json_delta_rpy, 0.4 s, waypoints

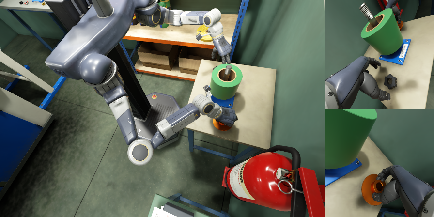R 556 -102 56, 1 0 -100, 95 33 1, 39, tips 15 19 125, 24 71 126, 6 73 126, -10 41 66, -21 39 60. L 456 230 95, 0 0 -100, -79 61 0, 87, tips 15 4 124, 24 -98 126, 7 -97 125, -10 -40 66, -21 -40 59. Base. Camera 497 -450 835, -30 36 -88, 92 35 -17

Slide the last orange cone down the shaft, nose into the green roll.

{"right": {"position": {"x": -0.1, "y": 0.2, "z": 13.3}, "rotation": {"roll": 0.0, "pitch": 0.1, "yaw": -0.1}, "grip": 0.21, "thumb": {"thumb_x": 3.1, "thumb_y": 34.1, "thumb_z": -11.9}, "index": {"index_x": -2.0, "index_y": -16.3, "index_z": -5.1}, "middle": {"middle_x": -1.0, "middle_y": -16.2, "middle_z": -6.2}, "ring": {"ring_x": 0.1, "ring_y": -0.1, "ring_z": -5.0}, "little": {"little_x": 1.0, "little_y": 1.0, "little_z": -4.2}}, "left": {"position": {"x": 0.3, "y": -0.1, "z": -0.1}, "thumb": {"thumb_x": 0.0, "thumb_y": 0.6, "thumb_z": 0.0}, "index": {"index_x": -0.1, "index_y": -0.3, "index_z": 0.0}, "middle": {"middle_x": -0.1, "middle_y": -0.7, "middle_z": -0.1}, "ring": {"ring_x": 0.0, "ring_y": 0.1, "ring_z": -0.7}, "little": {"little_x": -0.6, "little_y": -0.1, "little_z": -0.4}}}
